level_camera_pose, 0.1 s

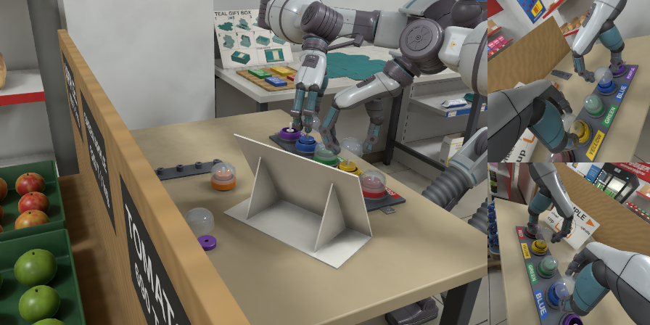R 169 387 1074, 0 100 0, -43 0 -90, 46, tips 21 24 153, 30 91 155, 6 89 155. L 239 385 920, 0 100 0, 100 0 -9, 46, tips 21 -23 153, 30 -89 155, 5 -90 154. Base. Camera 477, 1 43 90, 100 -1 0
R542597518500600500457500410046t500500500i500500500m500500500 L560596480500600500600500491046t500500500i500500500m500500500 B500500500

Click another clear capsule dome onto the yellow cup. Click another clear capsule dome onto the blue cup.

R542597518500600500457500410031t501518497i500488498m500494498 L560597480500600500600500491031t501482497i500510498m500506499
